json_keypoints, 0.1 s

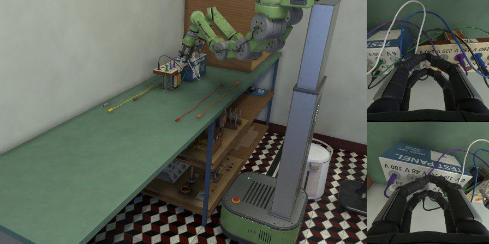R 642 -295 182, 31 8 -95, -27 96 -1, 0, tips 18 -2 146, 18 7 148, -18 4 146, -18 -6 146. L 640 -106 182, 33 -3 -94, 8 100 0, 0, tips 19 1 146, 18 -7 148, -18 -6 146, -18 4 146. Base. Camera -300 1691 742, 41 -80 -44, -88 -47 3
{"right": {"points": [604.0, -304.3, 295.6, 644.5, -304.8, 182.2, 639.1, -285.5, 182.0], "thumb": [18.4, -1.6, 145.9], "index": [18.4, 6.6, 147.8], "middle": [-18.4, 4.3, 146.4], "ring": [-18.4, -6.2, 146.5]}, "left": {"points": [600.1, -102.1, 295.0, 640.4, -95.8, 181.7, 638.8, -115.8, 181.8], "thumb": [18.9, 1.3, 146.0], "index": [18.4, -6.8, 148.2], "middle": [-18.4, -6.2, 146.0], "ring": [-18.4, 3.7, 146.2]}, "base": [0.0, 0.0, 0.000]}

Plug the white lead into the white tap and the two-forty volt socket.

{"right": {"points": [609.9, -304.5, 289.5, 646.1, -304.9, 174.7, 640.7, -285.6, 174.7], "thumb": [18.4, 38.3, 110.5], "index": [18.4, -47.8, 90.0], "middle": [-18.4, -47.9, 90.5], "ring": [-18.4, 46.9, 91.2]}, "left": {"points": [604.6, -103.1, 288.1, 640.5, -95.7, 173.4, 638.9, -116.1, 173.4], "thumb": [18.7, -38.6, 111.1], "index": [18.4, 49.2, 88.2], "middle": [-18.4, 45.9, 93.1], "ring": [-18.4, -48.3, 91.4]}, "base": [0.0, 0.1, 0.000]}
